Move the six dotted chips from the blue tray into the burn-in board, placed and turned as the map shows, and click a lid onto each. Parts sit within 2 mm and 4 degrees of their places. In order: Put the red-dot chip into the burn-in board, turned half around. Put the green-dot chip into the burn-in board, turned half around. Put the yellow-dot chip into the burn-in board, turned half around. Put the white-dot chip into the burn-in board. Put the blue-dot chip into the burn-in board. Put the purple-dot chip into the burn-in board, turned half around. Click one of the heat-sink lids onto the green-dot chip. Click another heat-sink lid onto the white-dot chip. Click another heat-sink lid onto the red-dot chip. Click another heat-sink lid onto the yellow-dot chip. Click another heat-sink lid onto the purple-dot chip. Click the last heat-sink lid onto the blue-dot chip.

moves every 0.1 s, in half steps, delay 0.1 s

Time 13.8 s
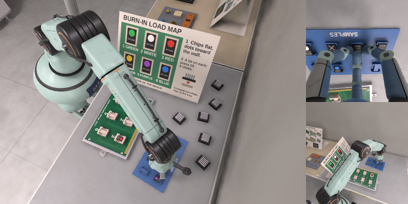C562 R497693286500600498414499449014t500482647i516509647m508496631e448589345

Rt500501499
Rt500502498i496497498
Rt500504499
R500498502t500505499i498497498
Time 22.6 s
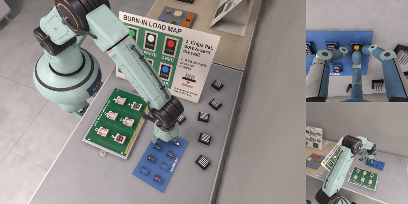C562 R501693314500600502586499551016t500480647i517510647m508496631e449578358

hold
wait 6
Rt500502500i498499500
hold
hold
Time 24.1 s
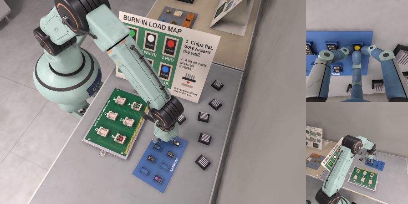C562 R501693314500600502586499551013t500483647i515509647m508496631e449578358

Rt500503498i498497499
hold
Rt500502499i498496499
hold
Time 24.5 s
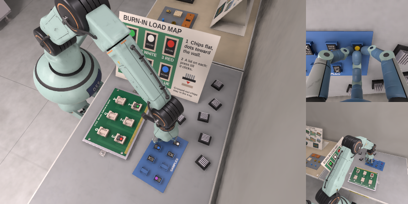C562 R501693314500600502586499551012t500484646i515509647m508496631e449578358

R500498500
R500484500
R497468503500508498500
R478462513500534498500
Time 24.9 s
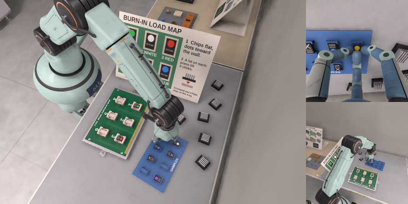C562 R501691314500600502586499551013t500483646i515509647m508496631e449578359

R460464525498564500500
R450478533498580500500
R447490538498588498500
R445496538498588498500
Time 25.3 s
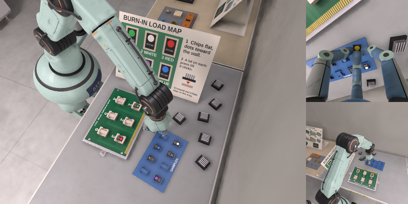C562 R493684320502600499600498504013t500483646i515509647m508496631e442569364

R443498541498588500500
R444498543500590502500
R446498542500590502500
R446498542498590502500
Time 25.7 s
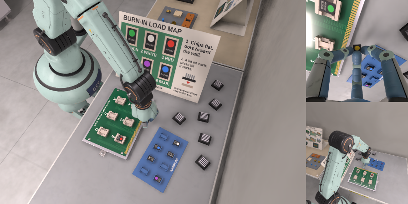C562 R480684329501600497580497440013t500483646i515509647m508496631e435561371

R444498545498590502500
R444498547498590502500
R446498546498590502500
R446500546500590502500
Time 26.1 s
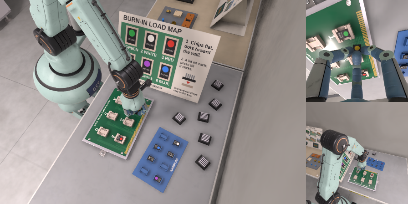C562 R468684339497600496524497403013t500483646i515509647m508496631e428556378

R448500546500588502500
R450498545501590504500
R453498547501588504500
R456498544500582502500
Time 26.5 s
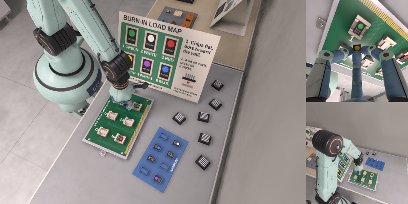C562 R457683349494600499458497409013t500483646i515509647m508496631e422552383

R463498537500568502500
R474500524502548502500
R486500513502530502500
R493500506500514502500
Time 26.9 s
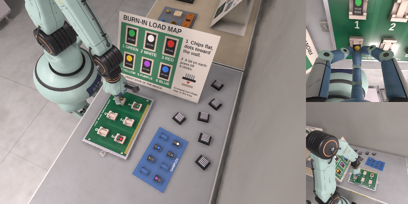C562 R450683356493600503423496436013t500483646i515509647m508496631e417550387

hold
hold
hold
R500512502500500500500
R498522502500502500500
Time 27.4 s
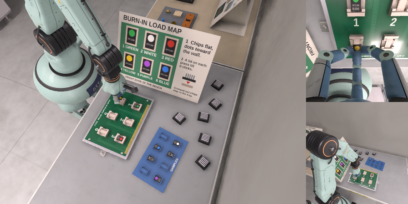C562 R449683357493600503420496439013t500483646i515509647m508496631e417550388

R498522502
R500518500
R500514500
R500510500
